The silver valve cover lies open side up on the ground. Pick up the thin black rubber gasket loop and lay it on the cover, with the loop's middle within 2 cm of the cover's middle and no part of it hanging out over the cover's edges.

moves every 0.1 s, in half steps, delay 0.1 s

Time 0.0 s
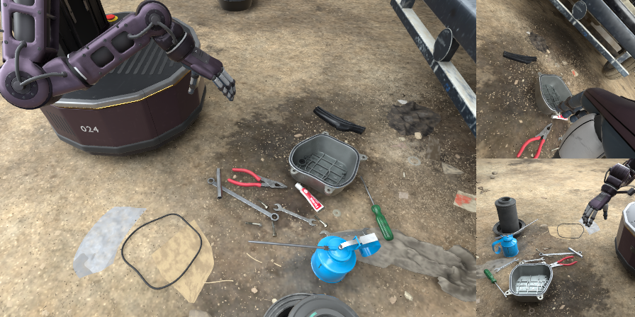C550 R483607390500600500600500492081t513490603i518589604m503590605r489590602l476588586e401582363

hold
Rm500499500
Ri498500500m500484499r500491501l500498501
Ri496500500m500463488r500464495l502480506
Ri496500500m501453468r502447473l505455497
Ri497500500m502466463r502458456l506449473
Rr502481463l503469461
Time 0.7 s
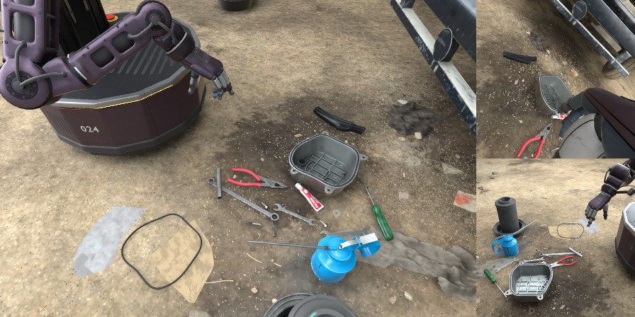C550 R483607390500600500600500492061t513490603i513589604m505538571r491534568l482535572e401582363

Rl502491469
Rm500499495l500500489
Rt500501500i500499500m500500496r500501496l501500496
R498500494500502500500t500508501i500491500r500501497
R495502486500504500500t500512496i500486493e491486485
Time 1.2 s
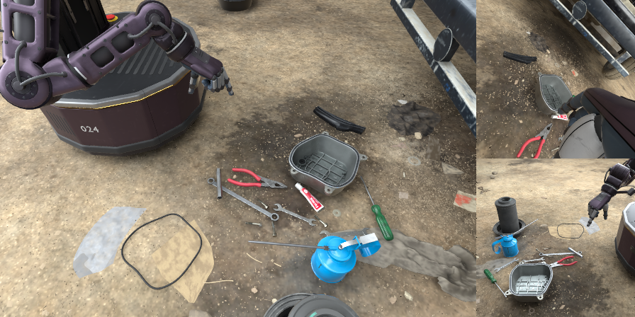C550 R483607390500600500600500491052t513495604i513582604m505537563r491534556l482532551e401582363

R487504470500510500500t500514490i500485487e480470468
R478506452500516500500t500512487i500489488e464462467
R466510433500522500500t500511490i500490494e443458479
R455514416500528500500t501511495i501490498
R445514406498532501500t501510498i502488500
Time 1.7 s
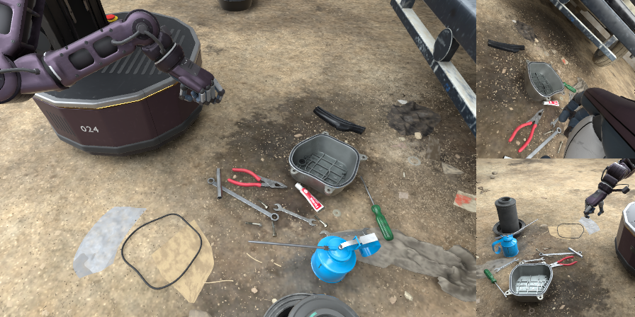C550 R475610374500600501597500474022t514515591i514562591m505537563r492534556l482532551e390572357

R436516405498534501500t501511500i501492500
R427516410497534500500e414468539
R421520417497534500500i500497500e416474552
R417528425498534501500t500500499i500497499l500500499
R421542434498534501500t500502497i502490496m500500498r500500498l500500498
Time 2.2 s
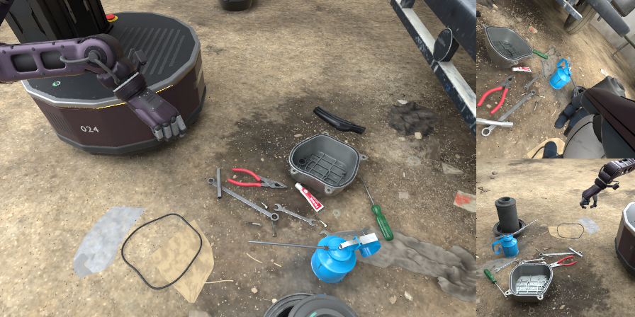C550 R456615353500600501585500447009t514523590i515554591m505537562r492534555l482533550e370563365

R430558443498530501500t500502500i500499500m501500500r501500500l500501500
R441574450498526501500t501504499i501496499m500500499r500500499l500501500
R450588452498522501500t500501501i499504502m500500501r500500501l500500501
R458596456500518500500
R465600459500518500500t500499501
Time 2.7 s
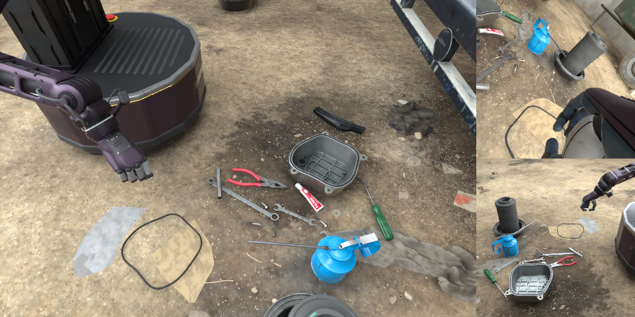C550 R443633341500600500573500432006t515526590i515552591m505536562r492534555l482533550e365567376

R465602459498518501500
R469590463497516500500
R474574470497512500500
R483554478500508500500
R488536484500506500500
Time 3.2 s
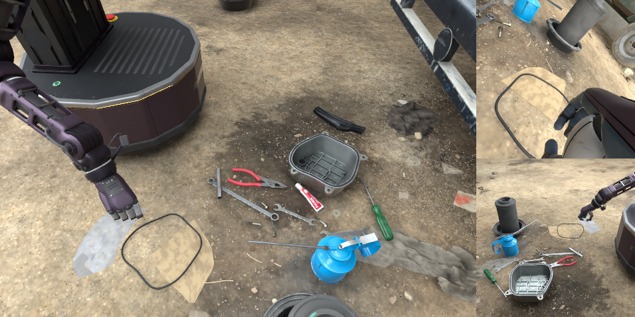C550 R436655332500600500565500424007t515526591i515553592m505537562r492534556l482533550e372575380

R494518492498504501500
R498506497
hold
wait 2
R500504500
R500520500e501516494
